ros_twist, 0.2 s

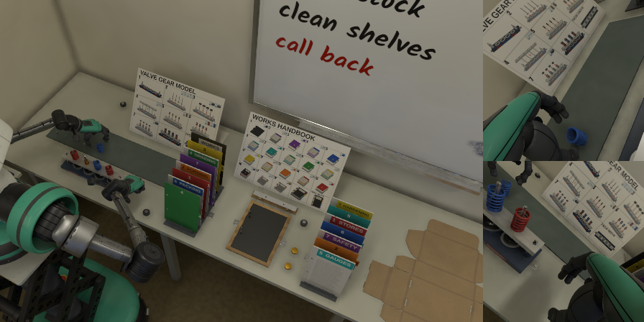R 386 -160 77, 0 1 -100, 99 15 0, 47, tips 15 16 125, 24 78 126, 7 78 126, -10 41 66, -21 39 59. L 539 127 70, 0 0 -100, -88 47 0, 47, tips 15 -15 125, 23 -78 126, 6 -78 125, -10 -41 66, -21 -39 60. Base. Camera -273 -937 1576, 54 25 -80, 46 -89 3

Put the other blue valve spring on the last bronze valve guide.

right_twist: {linear: {x: -0.039, y: -0.169, z: -0.104}, angular: {x: -0.03, y: -0.02, z: -0.34}}
right_gripper: {position: 0.047}
right_thumb: {thumb_x: 0.000, thumb_y: 0.000, thumb_z: 0.000}
right_index: {index_x: 0.000, index_y: 0.000, index_z: 0.000}
right_middle: {middle_x: 0.000, middle_y: 0.000, middle_z: 0.000}
right_ring: {ring_x: 0.000, ring_y: 0.000, ring_z: 0.000}
right_little: {little_x: 0.000, little_y: 0.000, little_z: 0.000}
left_twist: {linear: {x: 0.000, y: 0.000, z: 0.000}, angular: {x: 0.00, y: 0.00, z: 0.00}}
left_gripper: {position: 0.048}
left_thumb: {thumb_x: 0.000, thumb_y: 0.000, thumb_z: 0.000}
left_index: {index_x: 0.000, index_y: 0.000, index_z: 0.000}
left_middle: {middle_x: 0.000, middle_y: 0.000, middle_z: 0.000}
left_ring: {ring_x: 0.000, ring_y: 0.000, ring_z: 0.000}
left_little: {little_x: 0.000, little_y: 0.000, little_z: 0.000}
cmd_vel: {linear: {x: 0.000, y: 0.000}, angular: {z: 0.00}}
